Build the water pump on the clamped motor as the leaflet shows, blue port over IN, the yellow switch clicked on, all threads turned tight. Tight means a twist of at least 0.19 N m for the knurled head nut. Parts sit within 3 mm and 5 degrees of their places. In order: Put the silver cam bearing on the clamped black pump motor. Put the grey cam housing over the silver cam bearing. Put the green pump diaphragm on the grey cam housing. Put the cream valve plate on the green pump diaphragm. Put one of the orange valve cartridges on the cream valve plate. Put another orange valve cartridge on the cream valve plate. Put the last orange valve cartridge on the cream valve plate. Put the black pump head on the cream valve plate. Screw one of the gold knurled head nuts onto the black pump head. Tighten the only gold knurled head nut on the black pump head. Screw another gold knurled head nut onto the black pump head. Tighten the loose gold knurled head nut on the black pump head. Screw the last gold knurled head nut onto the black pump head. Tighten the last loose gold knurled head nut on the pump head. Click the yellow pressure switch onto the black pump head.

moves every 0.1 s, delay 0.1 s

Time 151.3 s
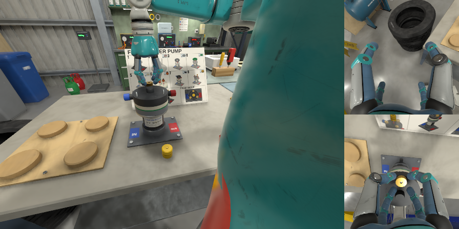C535 R478530347500600500593500462036t500476623i524500623m500525623r475500623e549483358 L376509210437571532515470594122t500568623i568500623m500433624r432500623e403452123 E442535

R500499499500447500500
R501499500500447500500
R501498500500447499500
R501498500500447499500
R500499500499447500500
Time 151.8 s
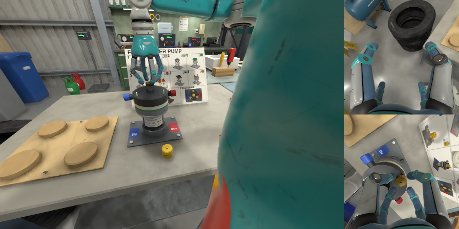C535 R478530347500600501575499566036t500476623i524500623m500525623r475500623e549481358 L376509210437571532515470594122t500568623i568500623m500433624r432500623e403452123 E442535

R500499500499447500500
R501499500500447500500
R501499499500447500500
R501498499500447500500
R500498500500447500500
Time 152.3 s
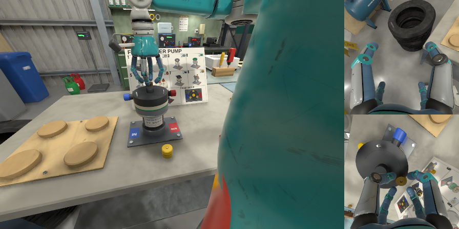C535 R478530347500600500484500599036t500476623i524500623m500525623r475500623e550479358 L376509210437571532515470594122t500568623i568500623m500433624r432500623e403452123 E442535

R500499500500447499500
R501499500500447499500
R501499500500447500500
R500499500499447500500
R500500499500452500500t500505500i494500500m500494500r505500500
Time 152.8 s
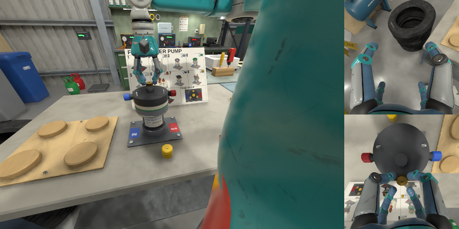C535 R478530347500600500412500548036t500476623i524500623m500525623r475500623e550478359 L376509210437571532515470594122t500568623i568500623m500433624r432500623e403452123 E442535

R500505499500465500500i490500500m500490500
R501507499500479499500t500505500i496500500m500495500r505500500
R501504500500491500500t500505500i495500500m500495500r506500500
Rt500505500i501500500m500499500r506500500
Rt500502499i495500498m500495498r504500498
